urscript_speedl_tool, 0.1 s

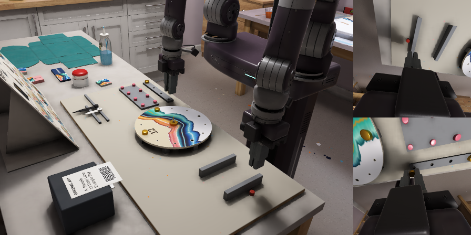R -9 498 1028, -2 100 1, -56 -2 83, 16. L 203 468 584, -1 100 -1, -57 0 82, 3. Base. Camera 562, 1 51 86, 100 -3 0

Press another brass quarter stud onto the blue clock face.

speedl(in_tool([-0.005, -0.242, -0.029, 0.00, 0.00, 0.00]), a=5) # right
rq_move(230) # right
speedl(in_tool([0.000, 0.000, 0.000, 0.00, 0.00, 0.00]), a=5) # left
rq_move(238) # left
set_base([0.000, 0.000, 0.00])
